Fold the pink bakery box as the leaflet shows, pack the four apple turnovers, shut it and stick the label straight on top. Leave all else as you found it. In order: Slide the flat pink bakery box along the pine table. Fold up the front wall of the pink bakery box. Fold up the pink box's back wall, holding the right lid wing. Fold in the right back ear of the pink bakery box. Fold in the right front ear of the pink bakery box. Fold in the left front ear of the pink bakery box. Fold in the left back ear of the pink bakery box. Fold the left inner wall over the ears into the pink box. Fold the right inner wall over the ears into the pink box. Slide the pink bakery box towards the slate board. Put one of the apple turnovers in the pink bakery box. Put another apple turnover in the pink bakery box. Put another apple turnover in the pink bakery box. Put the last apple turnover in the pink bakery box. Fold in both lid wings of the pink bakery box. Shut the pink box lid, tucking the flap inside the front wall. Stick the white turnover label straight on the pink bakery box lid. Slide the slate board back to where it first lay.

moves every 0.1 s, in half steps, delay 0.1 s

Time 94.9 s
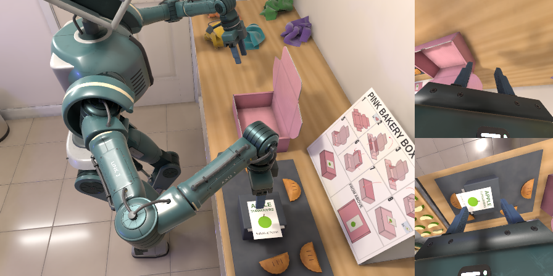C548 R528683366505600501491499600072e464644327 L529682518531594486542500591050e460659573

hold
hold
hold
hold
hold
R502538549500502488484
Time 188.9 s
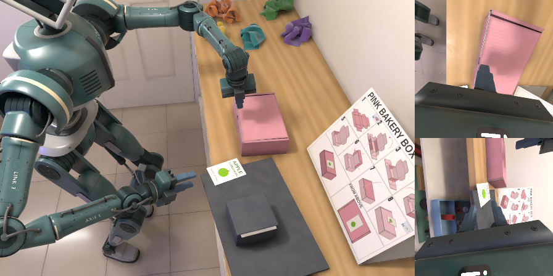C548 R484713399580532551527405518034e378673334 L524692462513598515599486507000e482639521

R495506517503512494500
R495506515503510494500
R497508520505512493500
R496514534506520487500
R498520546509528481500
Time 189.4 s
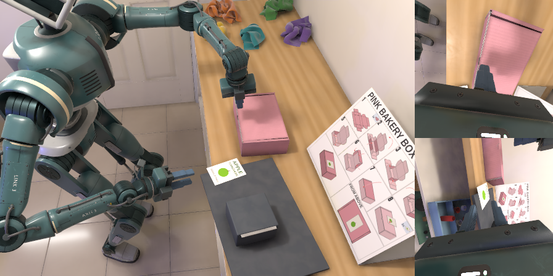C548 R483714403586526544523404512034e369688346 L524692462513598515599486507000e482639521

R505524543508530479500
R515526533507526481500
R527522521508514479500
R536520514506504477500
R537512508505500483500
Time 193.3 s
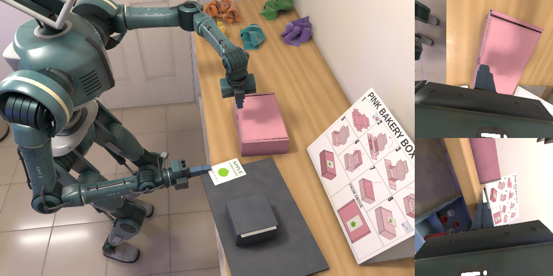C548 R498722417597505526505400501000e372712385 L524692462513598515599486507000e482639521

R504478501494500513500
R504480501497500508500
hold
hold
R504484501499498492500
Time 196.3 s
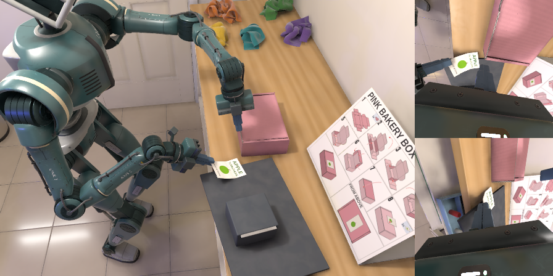C548 R499715417579558519554419522000e392711379 L522691431517597484598484508000e482643511

R496512499e494504497 L543556426495502495500
Re496500497 L533566449
L521570473
L510574491
R500502502 L504574501500500498500
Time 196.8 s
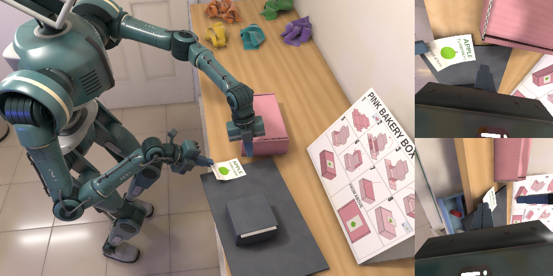C548 R499717417579558519554419522000e391711378 L530707417518596480598483507000e477649491

L500562502
L500548500
L500534500
L500526500
L500518500
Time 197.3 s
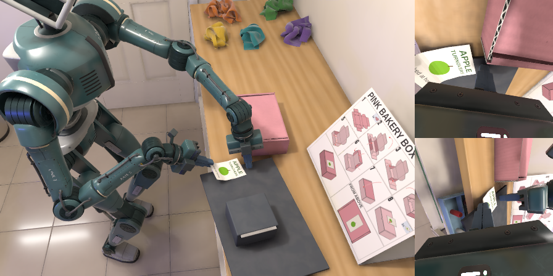C548 R499717417579558518555419522000e391711379 L530720417519596480598482507000e475656488

L500512500
hold
hold
R498496500502498498500
R498492500
R498490500502500498500
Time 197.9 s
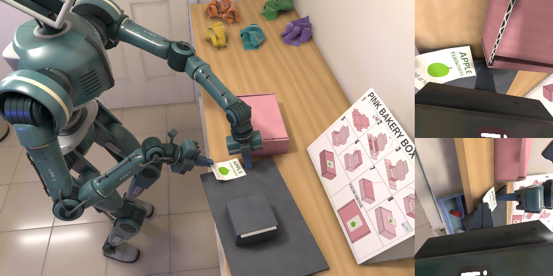C548 R499716417580558519554419522000e391711378 L530721417519596480598482507000e474657487

R496488501503500496500
R496488499 L502512502
R496488499
R502492498500500498500
R508502501
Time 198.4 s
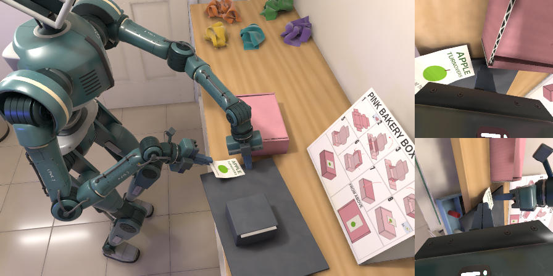C548 R498714417581556520552417521000e390711378 L530721417519596480598482507000e474657487

R506504501500500498500
R506500501
R504496501
R506496501
hold
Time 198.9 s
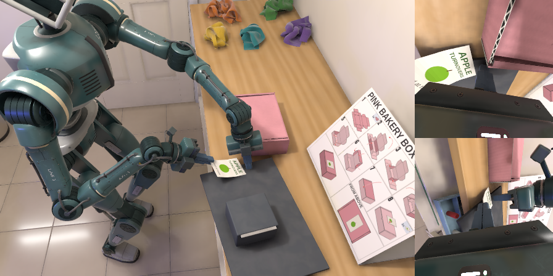C548 R499713418582554520551416521000e391711379 L530721417519596480598482507000e474657487

hold
hold
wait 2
R502502498
hold
hold
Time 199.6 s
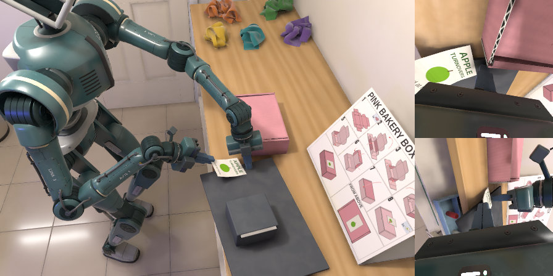C548 R500713418582554520551416521000e391711379 L530721417519596480598482507000e474657487

R502502500
hold
L500510502
L502498500
L502480500
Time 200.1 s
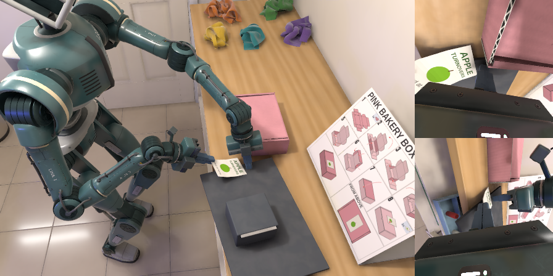C548 R500713418582554520551416521000e391711379 L530721417519596480598482507000e474657487

R498492500502500498500 L500460500
R496482499503500496500 L500448502
R492472499503500494500 L497444504
R492464499503500492500 L497438506502500500500e514462515
R492456499501502492500 L493432507504498503500
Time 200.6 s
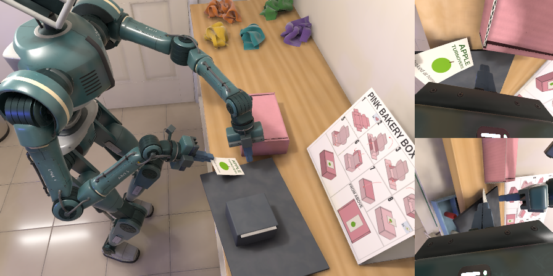C548 R499709418583552521548415519000e390711379 L529710417519596480598482507000e477653490

R494452499501504492500 L488424510506498503500
R496446501501508492500e512504512 L485418514505500505500
R497440504501510492500e517504517 L485414518505500505500
R497434506504514490500e524506528 L482406519507498505500
R495434503504514490500 L482404521508498503500
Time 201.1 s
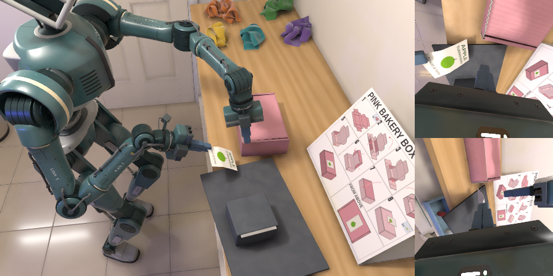C548 R498695418588545516543411515000e392711381 L526689421517597485598484507000e479642494

R498444502503512492500 L483420517508500503500
R500464502503508496500 L488444512506500503500
R500482502 L493472505
R500494500500502498500 L498490502
hold
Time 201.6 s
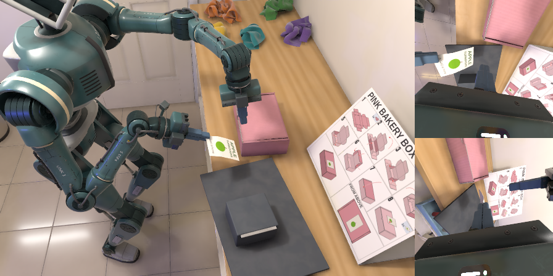C548 R497685419591541511540409510000e398712387 L523673424515598490599486507000e480633495

hold
hold
Re506494479
R500500502e515482446
Re525470423
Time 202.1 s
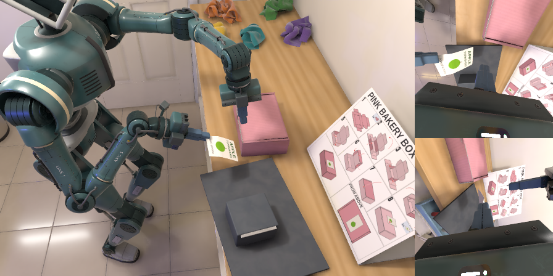C548 R497685419591540510539409510000e397712386 L523673424515598490599486507000e480632495

Re528462418
R500502500e530458422
Re529454426
Re530450432
Re522462453
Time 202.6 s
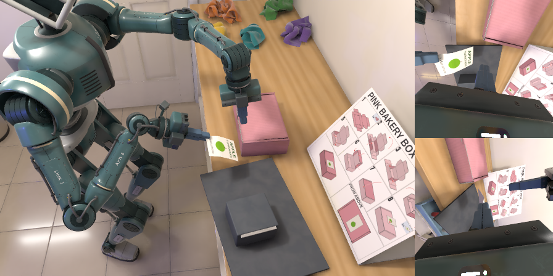C548 R497685419591540510539409509000e405703366 L523673424515598490599486507000e480632495

hold
hold
hold
B503501503
B513505514
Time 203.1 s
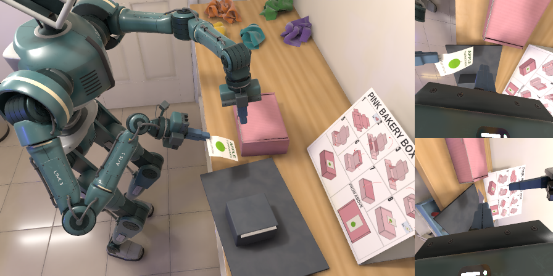C548 R497685419591540510539409509000e407698360 L523673424515598490599486507000e480632495

B527510529
L506504503500500502500 B537514540
L506504503 B536514539
B525510528
hold
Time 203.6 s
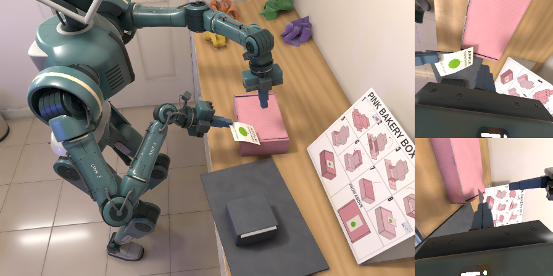C548 R517685435589540520538409514000e431698366 L542674443515598491597487518000e490632507

hold
hold
hold
hold
hold
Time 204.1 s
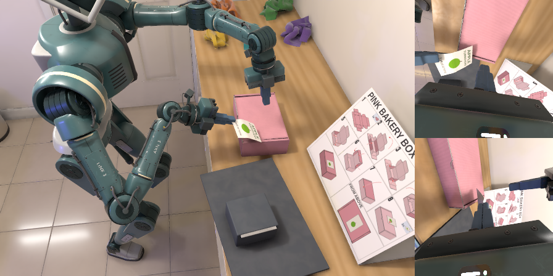C548 R517685436589540521538409514000e435698367 L542673445515598491597487519000e491632510

hold
R519500530501510492500 L513502517500504500500
R540500562503520484500 L525502533498508502500
R549500581503524482500e537536618 L531504544495510503500
R547500581503526480500e535524614 L531502544498510502500
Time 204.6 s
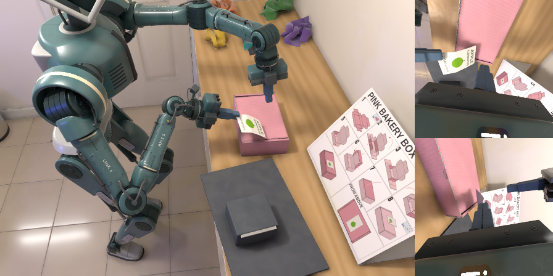C548 R523685444593534513533406510000e438702377 L546674449514598490598487516000e491633512

R547498579505526481500e530514611 L529502542498512502500
R544498575505524481500e526506606 L530502540498510502500
R536498561503518484500e520498583 L525504533498508502500
R523500543502512490500e515496557 L517502521
R512498522501506494500 L508500512500502500500
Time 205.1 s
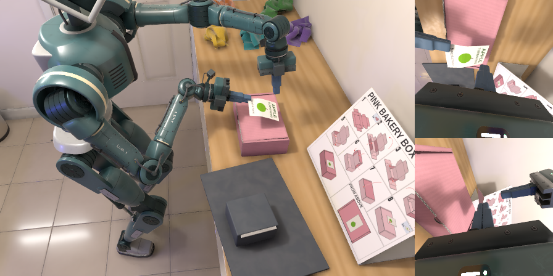C548 R534685462598519495519402502000e446705404 L553674459511598487599489507000e492634516

hold
hold
hold
hold
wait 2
R498502498
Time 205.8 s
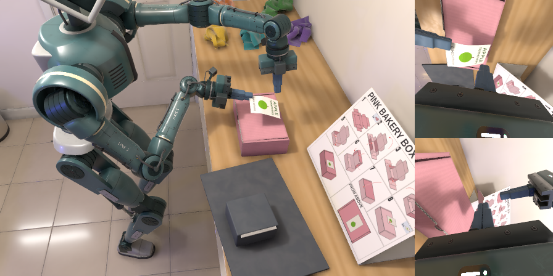C548 R535685464598517493517401501000e447705408 L553674460511598487599489507000e492634516

hold
R500500500
hold
hold
R501526506 L503528494
R500550510 L506558491
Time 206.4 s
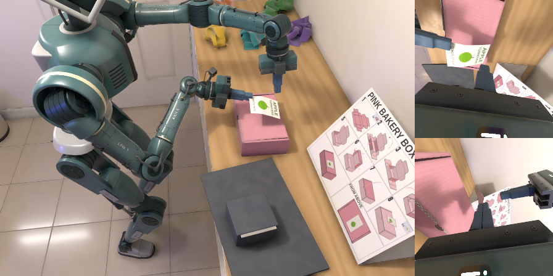C548 R535685464598517493517401501000e447705408 L553674460511598487599489507000e492634516

R501558508 L506572491
R499546504e491504494 L506564491
R498536500 L503560492
R498528500 L503556494
R496520501 L501552496
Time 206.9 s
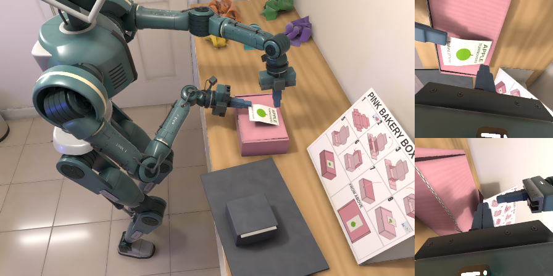C548 R535697465598517493517401501000e443706407 L555690457511598487599489507000e492641514

R494514501 L501546496
L500542498
L500538500
L500536500
L500530500
